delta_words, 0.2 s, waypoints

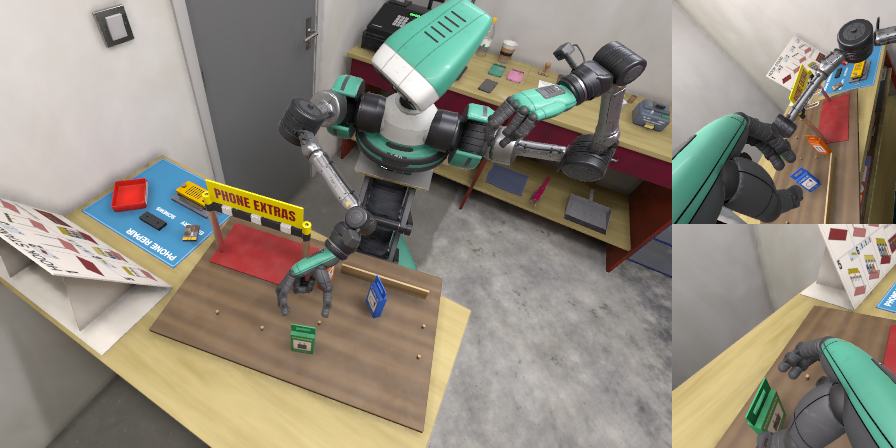R -10 664 332, -1 72 -70, -99 6 8, 68, tips 15 5 125, 24 88 126, 6 88 125, -10 40 66, -22 39 59. L 368 387 591, -26 96 -6, 94 26 20, 24, tips 15 -27 125, 24 -66 126, 6 -66 125, -10 -40 66, -21 -39 60. Base. Camera 808, 6 75 65, 100 -8 0

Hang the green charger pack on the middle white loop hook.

R left 1 down 18 near 12 tipaway 0 open 1t500500500i500500500m500501500r500500500l501500500 L right 0 open 1t500501500i500499500r500500500l500499499 B500500500
